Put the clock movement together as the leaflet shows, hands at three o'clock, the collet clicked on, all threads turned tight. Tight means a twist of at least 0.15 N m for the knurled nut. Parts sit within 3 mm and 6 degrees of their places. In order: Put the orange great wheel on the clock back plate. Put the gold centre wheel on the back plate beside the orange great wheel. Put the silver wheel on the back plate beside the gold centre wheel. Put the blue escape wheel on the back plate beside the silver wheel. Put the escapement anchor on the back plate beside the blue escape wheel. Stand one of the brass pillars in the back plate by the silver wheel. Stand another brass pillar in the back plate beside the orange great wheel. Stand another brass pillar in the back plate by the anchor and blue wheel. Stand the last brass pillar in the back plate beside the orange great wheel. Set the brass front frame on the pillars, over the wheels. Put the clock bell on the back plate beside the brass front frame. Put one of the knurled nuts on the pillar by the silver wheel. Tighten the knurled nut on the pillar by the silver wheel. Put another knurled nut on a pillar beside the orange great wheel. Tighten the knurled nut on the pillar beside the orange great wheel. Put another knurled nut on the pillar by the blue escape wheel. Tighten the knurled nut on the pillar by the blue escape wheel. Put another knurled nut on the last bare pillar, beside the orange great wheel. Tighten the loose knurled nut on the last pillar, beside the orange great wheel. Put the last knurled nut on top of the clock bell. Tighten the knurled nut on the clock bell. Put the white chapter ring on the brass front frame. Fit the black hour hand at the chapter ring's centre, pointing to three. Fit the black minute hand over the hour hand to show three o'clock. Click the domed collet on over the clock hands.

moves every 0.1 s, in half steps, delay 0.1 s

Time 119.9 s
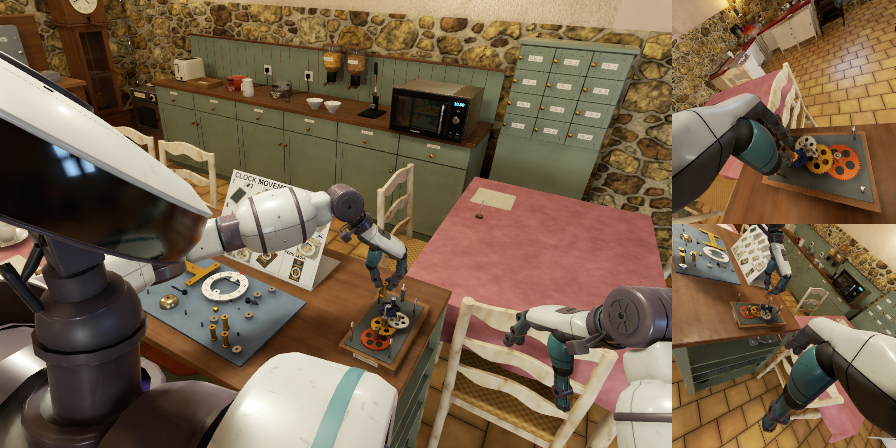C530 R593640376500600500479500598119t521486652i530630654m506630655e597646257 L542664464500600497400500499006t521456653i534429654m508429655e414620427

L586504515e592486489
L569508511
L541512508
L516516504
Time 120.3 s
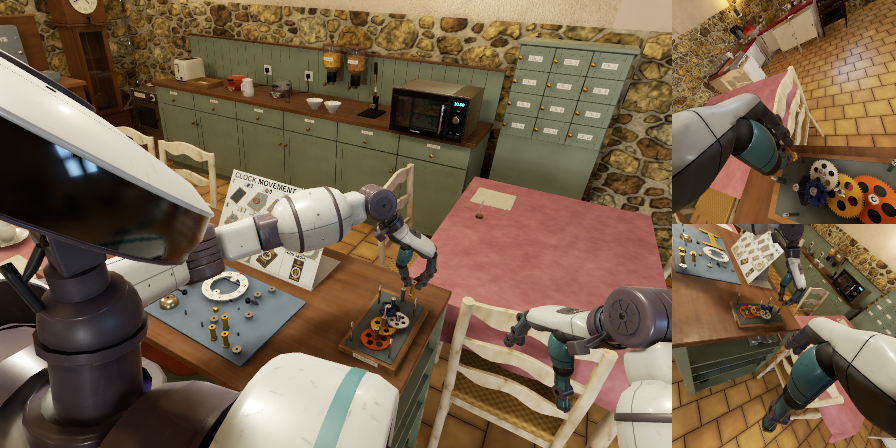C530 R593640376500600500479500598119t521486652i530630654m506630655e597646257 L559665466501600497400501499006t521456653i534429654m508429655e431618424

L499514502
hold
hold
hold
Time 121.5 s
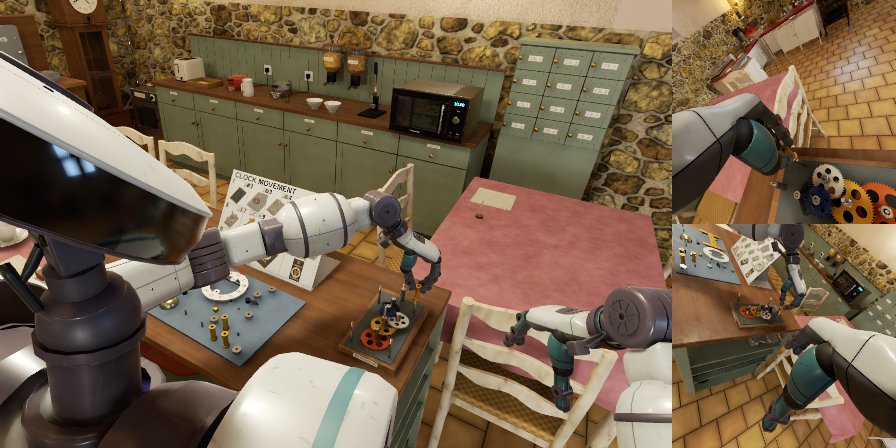C530 R593640376500600500479500598119t521486652i530630654m506630655e596647257 L560668467503600499400503499006t521456653i534429654m508429655e430620424

L500506500
hold
hold
hold
hold
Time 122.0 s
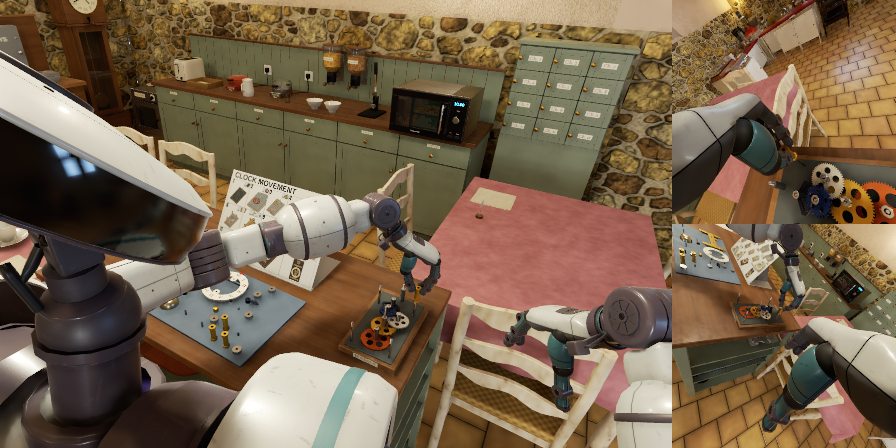C530 R593640376500600500479500598119t521486652i530630654m506630655e596647257 L560670467503600499400503499006t521456653i534429654m508429655e430621424

L499502498502500499500
L498506499
L498512499
L500516500
L500520500
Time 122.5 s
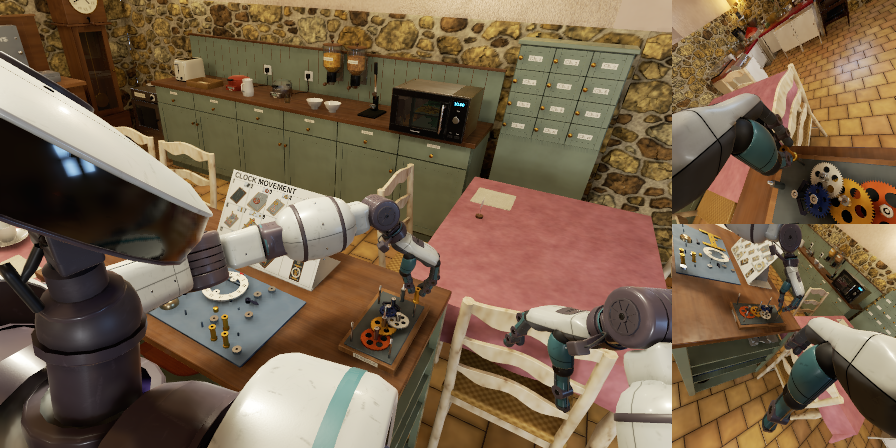C530 R593640376500600500479500598119t521486652i530630654m506630655e596647257 L559671466503600499400503499006t521456653i534429654m508429655e429622423

L500522500
L500524500
L500522500
L500524500
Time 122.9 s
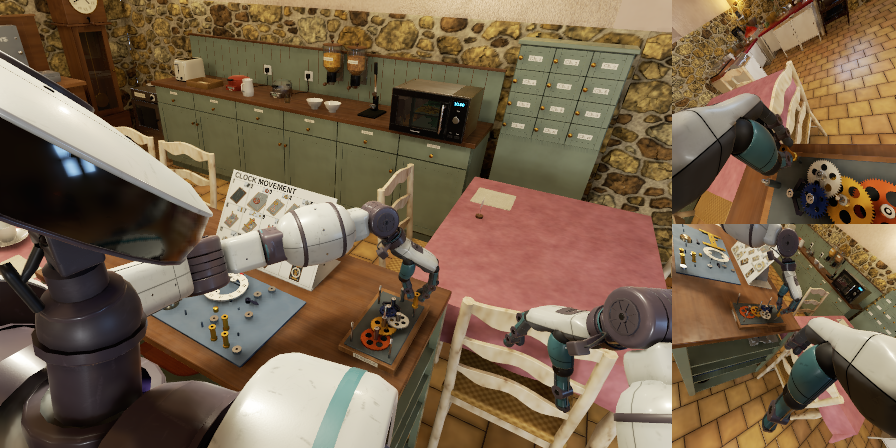C530 R593640376500600500479500598119t521486652i530630654m506630655e597647257 L559676466503600500400503499006t521456653i534429654m508429655e430625422

L500524500
L500524500
L500522500
L500520500
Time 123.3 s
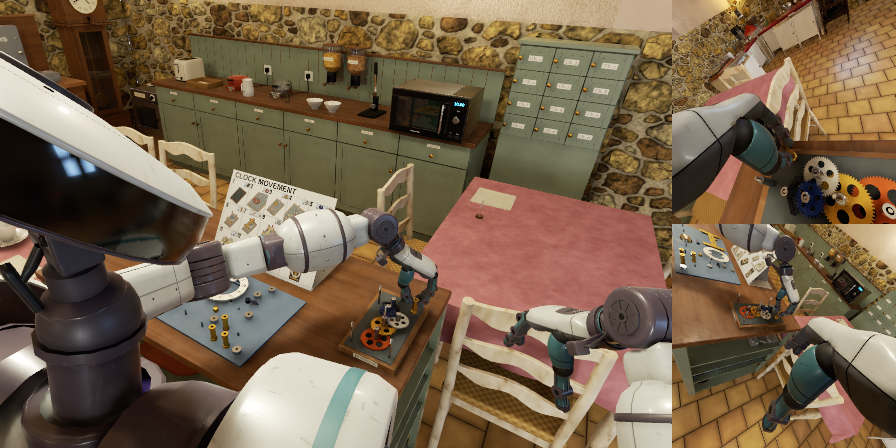C530 R593640376500600500479500598119t521486652i530630654m506630655e597647257 L559681466503600499400503499006t521456653i534429654m508429655e430626421

L500516500
L500514500
L500512500e497500503
Le497496503
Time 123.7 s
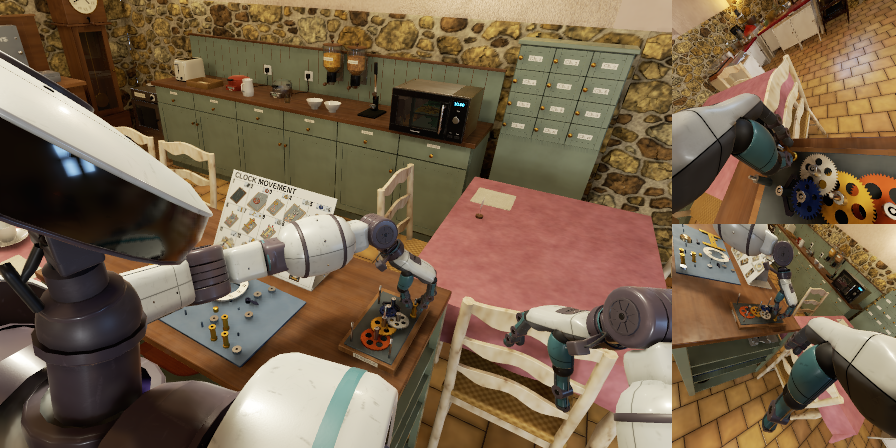C530 R593640376500600500479500598119t521486652i530630654m506630655e597647257 L559685466503600499400503499006t521456653i534429654m508429655e431628421

hold
hold
hold
hold
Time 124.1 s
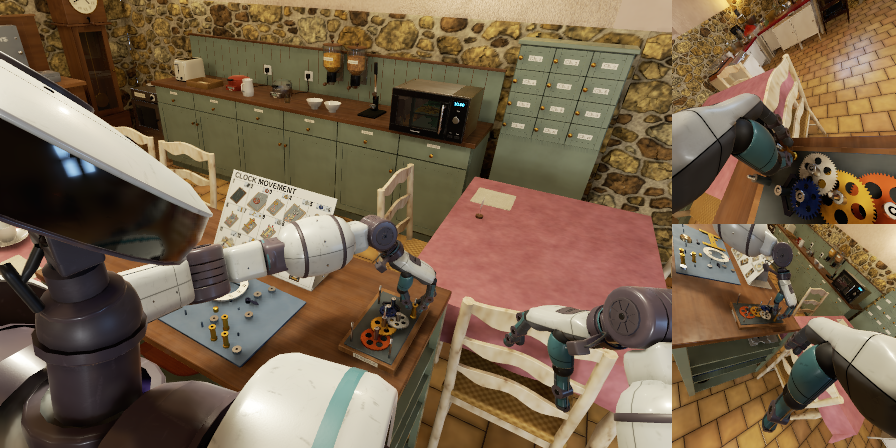C530 R593640376500600500479500598119t521486652i530630654m506630655e597647257 L559685466503600500400503499006t521456653i534429654m508430654e431628421

Lt500497499i500501500
Lt500499500m500501500
Lt500501500i500499500m500499500
L500502500
Lt500501500m500499500
Lt500501500i500498500m500499500
Lt500503500i500497500m500496500
Lt500503500i500497500m500496500
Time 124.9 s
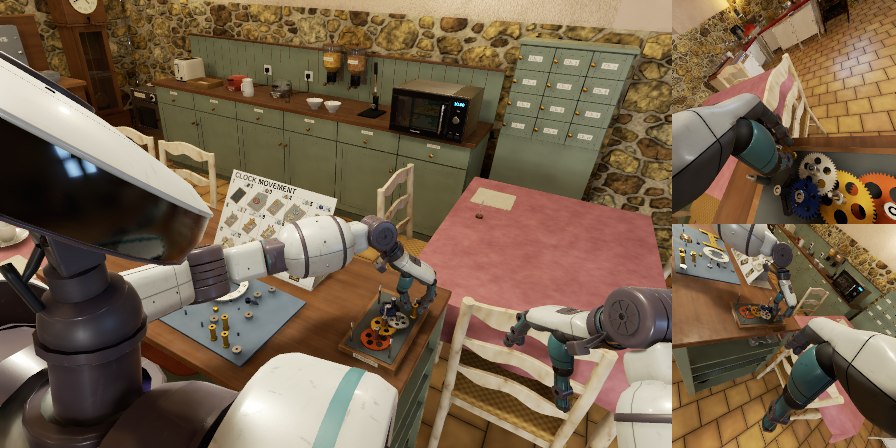C530 R593640376500600500479500598119t521486652i530630654m506630655e597647257 L559685466503600500400503499010t521458653i534427654m508428655e431628421

Lt500502500
Li500498500m500498500
L500498500t501500500
L500488500
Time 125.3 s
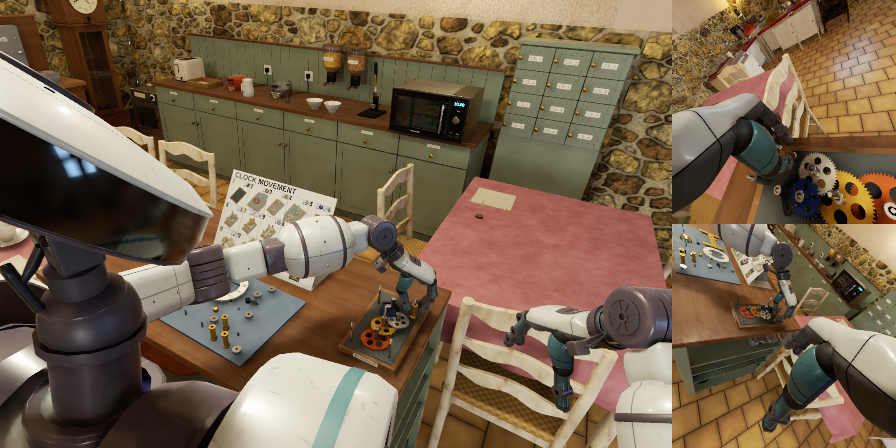C530 R593640376500600500479500598119t521486652i530630654m506630655e597647257 L559685466503600500400503499016t521460653i534425654m508424655e431628421

L498474501t501501500i500498500m501498500
L494452500
L484434496
L458430490t500501500
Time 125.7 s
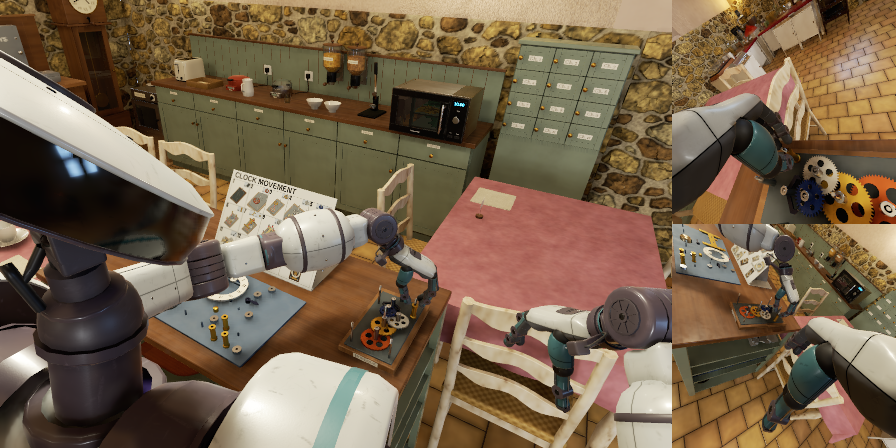C530 R593640376500600500479500598119t521486652i530630654m506630655e597647257 L558676466503600500400503499019t522461653i534422654m509422655e428625423

L430442485
L408468480e397498518
L397486479
L393500478499500502500
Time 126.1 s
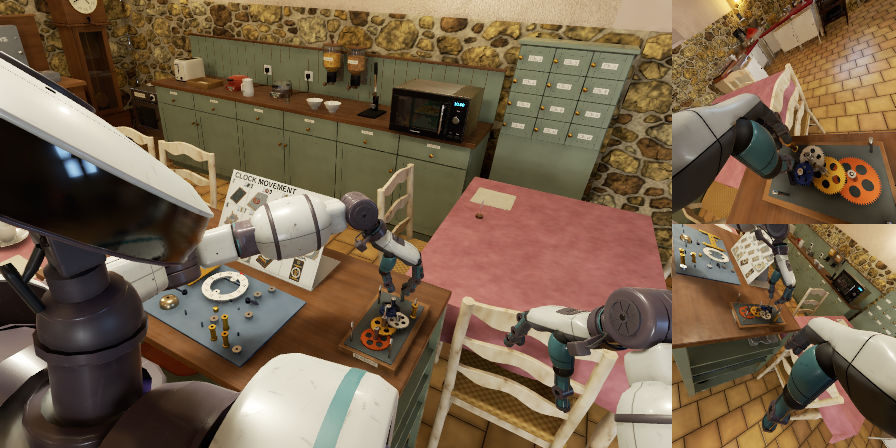C530 R593640376500600500479500598119t521486652i530630654m506630655e596647257 L543667463503600501400503499019t521462653i534422654m509422655e413623426

L395502478
L397502477
L395502478e398502489
L395502478e397498485
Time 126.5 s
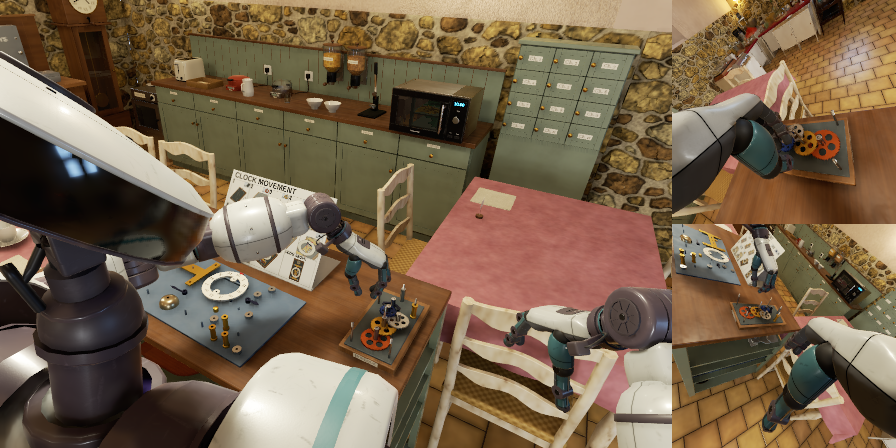C530 R593640376500600500479500598119t521486652i530630654m506630655e596647257 L518667458502600501400502498019t521462653i534422654m509422655e384626425

L393500478497500503500
L395504478
L396502480
L395502478
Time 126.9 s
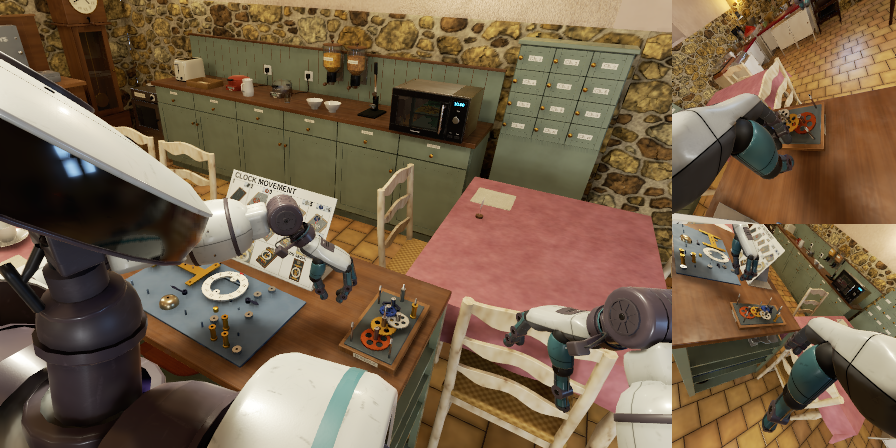C530 R593640376500600500479500598119t521486652i530630654m506630655e596647257 L496667453502600501400502498019t521462653i534422654m509422655e363626420

L395502478
L395502478499500502500e404480463
L395502478e405474459
L395502478
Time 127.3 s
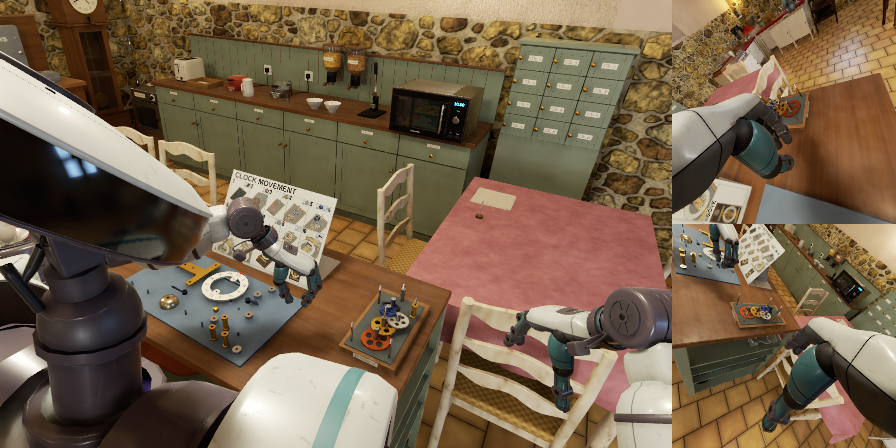C530 R593640376500600500479500598119t521486652i530630654m506630655e596647257 L474667448501600501400501498019t521462653i534422654m509422655e342622412

L395504478
L395514478
L397524479499500502500
L401542478
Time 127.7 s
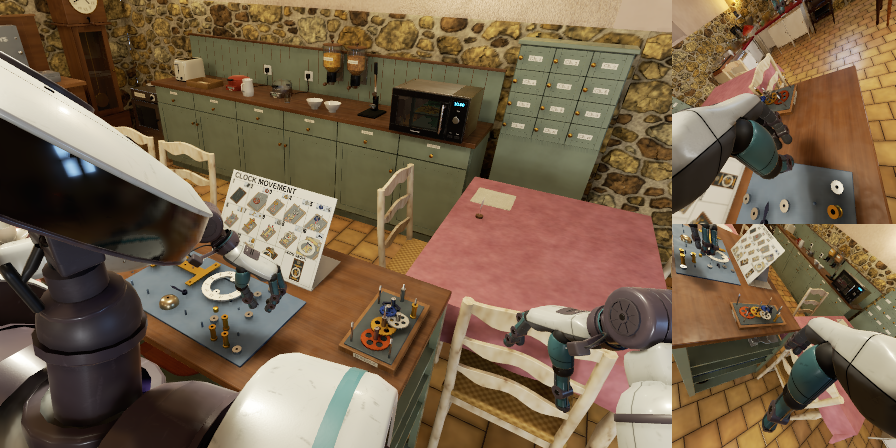C530 R593640376500600500479500598119t521486652i530630654m506630655e596647257 L451670444501600501400501498019t521462653i534422654m509422655e323617400

L408554480
L421560483
L437558487e461484462
L463544493
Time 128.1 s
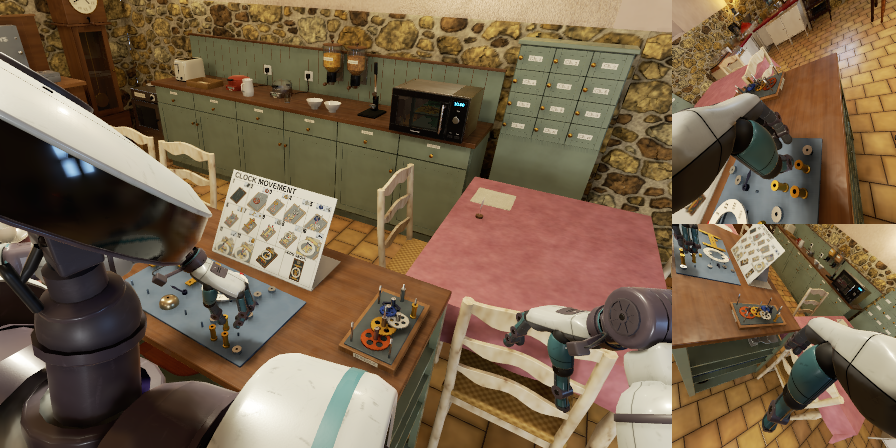C530 R593640376500600500479500598119t521486652i530630654m506630655e596647257 L434682440500600501400500498019t521462653i534422654m509422655e311614388

L487524497
L498512499
hold
hold
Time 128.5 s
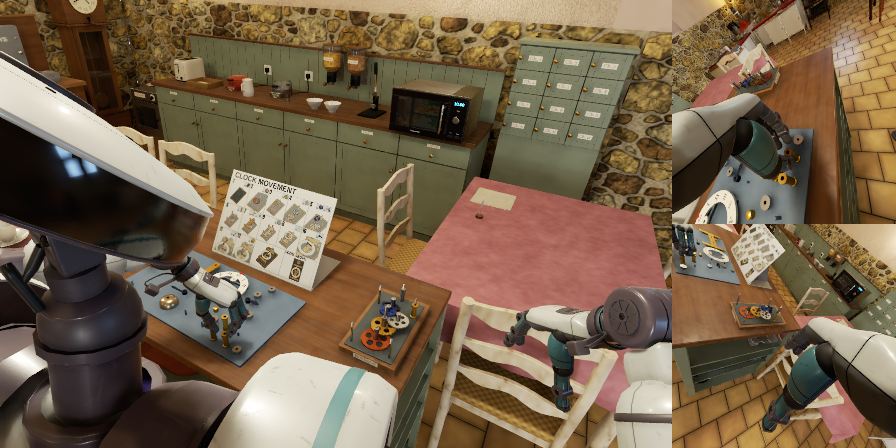C530 R593640376500600500479500598119t521486652i530630654m506630655e597647257 L432685440500600500400500498019t521462653i534422654m509422655e310614387

hold
hold
L501504502499500502500
L501508502
L502514501
